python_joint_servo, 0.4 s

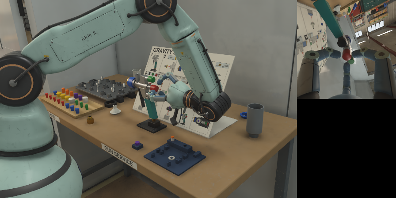R joints 28 54 96 66 104 163, 426 4 944, 1 100 1, -59 0 81, 31, tips 0 -23 133, 21 11 132, -20 13 133. Torso joints 260. Base. Camera -231 -690 1268, 62 70 -35, 73 -68 -7
arm.servo_j([0.481, 0.946, 1.667, 1.158, 1.813, 2.843])
arm.gripper.move(0.031)
arm.move_thumb(0.000, -0.023, 0.133)
arm.move_index(0.021, 0.011, 0.132)
arm.move_middle(-0.020, 0.013, 0.133)
torso.move(0.260)
base.move(0.000, 0.000, 0.000)

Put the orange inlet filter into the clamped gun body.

arm.servo_j([0.521, 0.824, 1.733, 1.036, 1.612, 2.578])
arm.gripper.move(0.013)
arm.move_thumb(0.000, -0.014, 0.129)
arm.move_index(0.009, 0.005, 0.127)
arm.move_middle(-0.008, 0.005, 0.127)
